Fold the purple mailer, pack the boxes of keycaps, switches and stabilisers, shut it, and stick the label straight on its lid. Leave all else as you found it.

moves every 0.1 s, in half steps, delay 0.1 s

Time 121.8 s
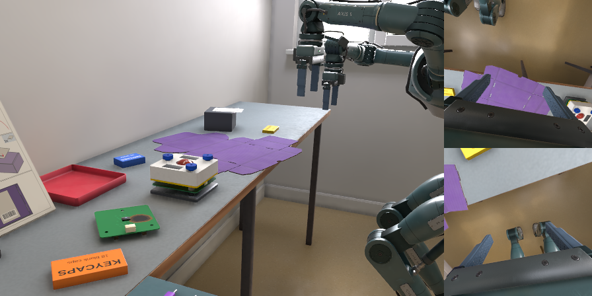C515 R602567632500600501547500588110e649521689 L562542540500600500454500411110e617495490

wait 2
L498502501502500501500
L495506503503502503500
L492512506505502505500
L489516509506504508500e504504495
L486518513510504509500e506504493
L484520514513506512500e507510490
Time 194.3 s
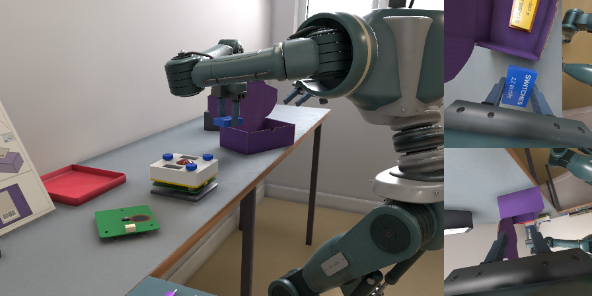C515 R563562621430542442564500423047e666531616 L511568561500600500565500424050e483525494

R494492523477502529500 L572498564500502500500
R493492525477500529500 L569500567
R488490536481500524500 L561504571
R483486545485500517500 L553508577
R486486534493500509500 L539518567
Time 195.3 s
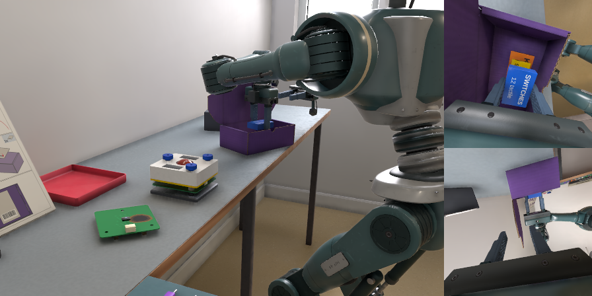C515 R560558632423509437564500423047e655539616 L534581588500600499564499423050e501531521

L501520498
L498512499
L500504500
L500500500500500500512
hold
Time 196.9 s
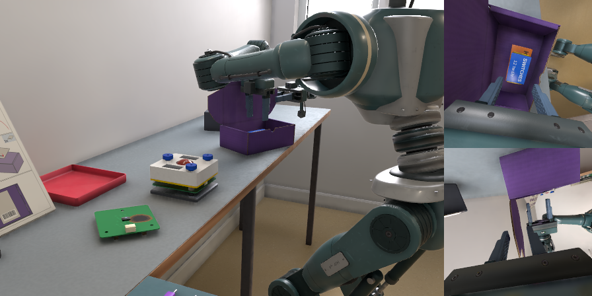C515 R545558620423509436564500423032e650541616 L531569584505600504564500423062e496525516

R447500458 L472498467525500472500
R466500474 L472500465525500472500
L470500467523500469500
R500500500 L470500465523500469500
L470500465525500470503
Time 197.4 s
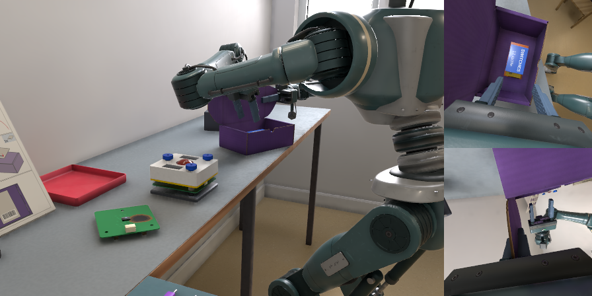C515 R536558614423509436564500423003e645543615 L522568574533590527564500423062e484534488

R502502501 L472500465525500472500
R502504501 L470500467523500471500
R500506500 L470500467523500469500
L470500467525500470500
L472500467525500470500
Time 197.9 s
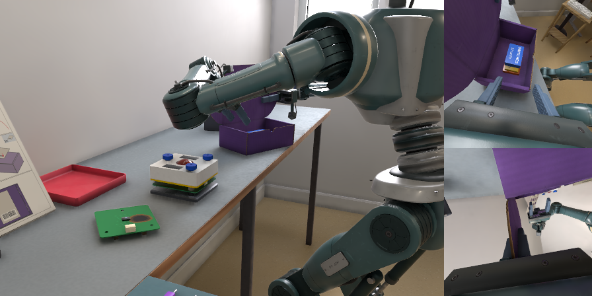C515 R536558613423509436564500423003e645543615 L515568565555570546564500423065e484540465

L472500467523500469500
L473500470523500469500
L475498472525500472500
L483494481525500472500
L489488489525500470500
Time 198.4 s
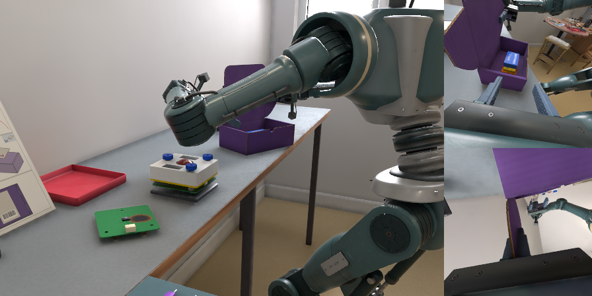C515 R536558614423509436564500423003e645543615 L508567557570541558564500423065e488545452

L493482494525500470500
L494476498523500471500
L492474506520502474500
L483474516519502478500
L466476534
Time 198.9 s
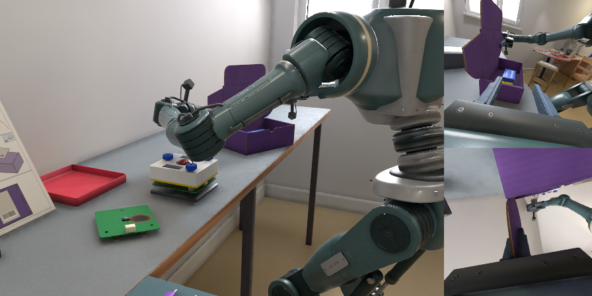C515 R536558614423509436564500423003e645543615 L506562558577511563563500423065e492553453

L446478553504500495500
L434480565
L429482567
L429480567
L432480566
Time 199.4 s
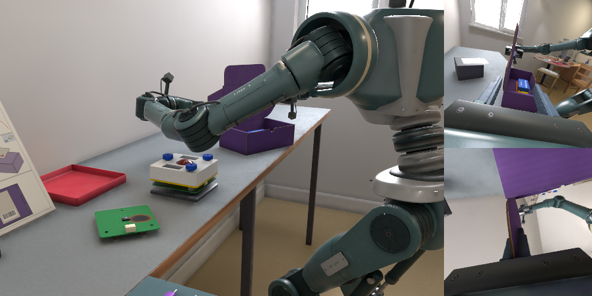C515 R536558614423509436564500423003e645543615 L489556573577508563563500422065e489550476

L441482562500498500500
L459488559
L493494556
L526498549
L543500510
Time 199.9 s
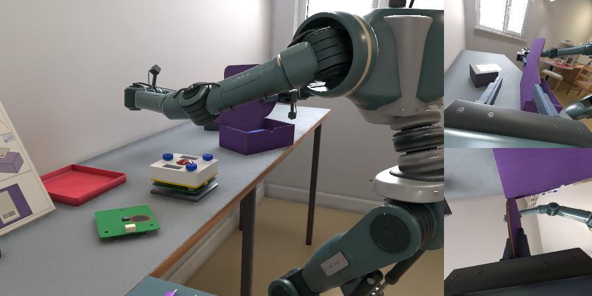C515 R536558614423509436564500423003e645543615 L484552588577508563563500422065e490543497

L550500468
L552502454
L555500466
R499506504 L556500486e500514456
L551500502
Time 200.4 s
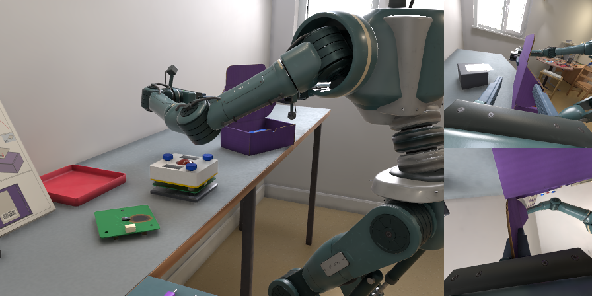C515 R536558613425509435565501424003e644543615 L496553582577508564564500423064e490550481

L549502518
L544502529
L540502536
L535502537499500502460
L532502534499500502460
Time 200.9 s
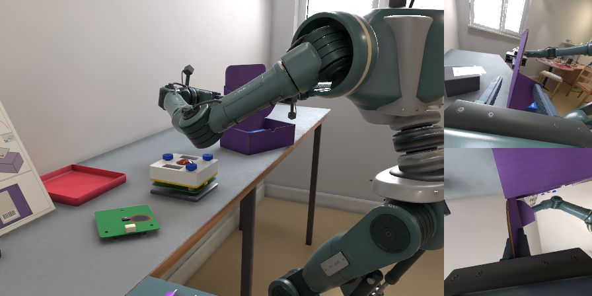C515 R536558613424508436564500424003e644543615 L508553588577509563563500423062e492553483

L527500530500500500460
L520500524500500500460
L511500520500498500460
L505502512500498500465
L500504506
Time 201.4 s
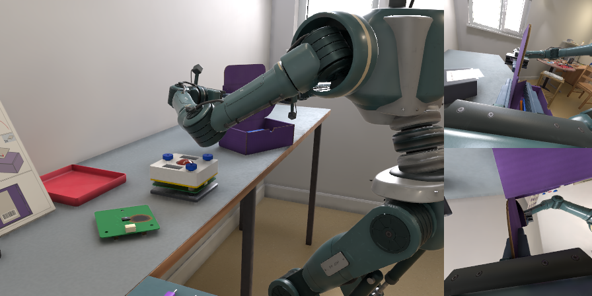C515 R536558614423508437564500423003e645543615 L513553594577509563564500423018e493553487

L498504501
hold
hold
R501502502500502500540
R508500508500502500540
R537496531500500500540
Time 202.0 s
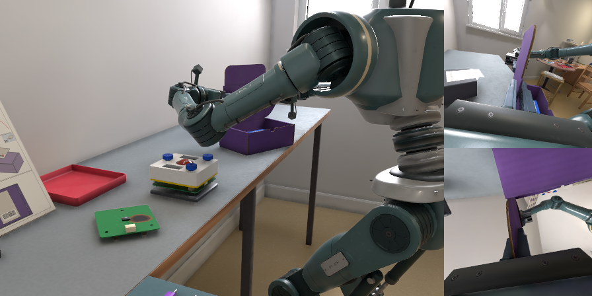C515 R536558613423509436564500423003e645543615 L513553594577508563563501422008e493553487

R565490556500500500540
R581488568500500500540
R577488567500500500534
R551488562
R520486553
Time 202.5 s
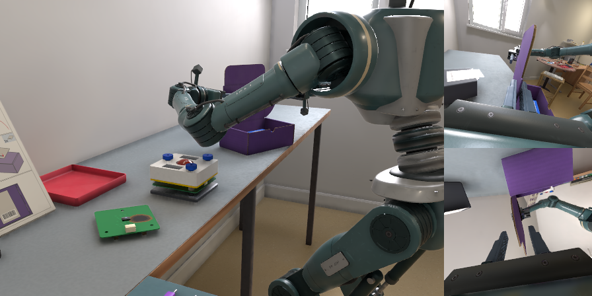C515 R553556629423509437564500423053e652539616 L513553594577508563563500423008e493553487

R480484548
R451482540
R435488511
R439494481
R477498462
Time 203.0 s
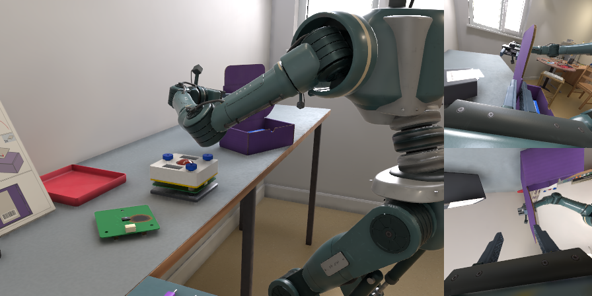C515 R545552637424509436564500423064e637537617 L513553594577508563564500423008e493553487

R515498454e560504500
R528500452e571502499
R519500447e559502496 L498504501498498499500
R503500445
R490500447
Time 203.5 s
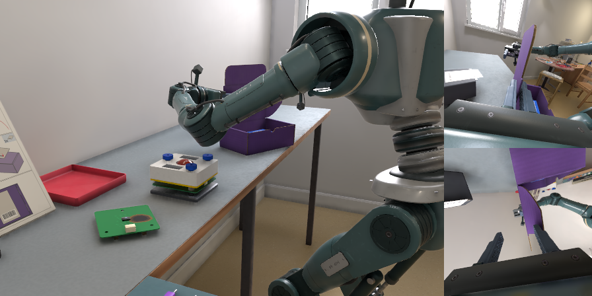C515 R546552624423509437563500423064e651538617 L513553594578508562562500422008e493553488

R476500454
R466500459
R460502464
R460502466500500500460
R462502471500500500460
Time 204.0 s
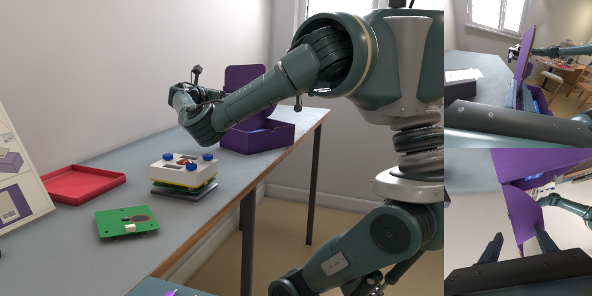C515 R539552613423509436564500423064e648540616 L513553594577508563563500422008e493553487

R465500478500500500460
R472500488500500500460
R479500492500500500460
R488502499500502500466
R493504502 L501502498500500500540
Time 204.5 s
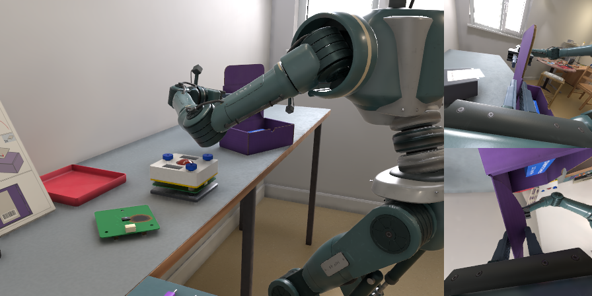C515 R532552609424509436564500423021e644541616 L512553594577508564564500423008e493553487

L503500488
L505498476
L495496467
L477496462499500502500
L455496454
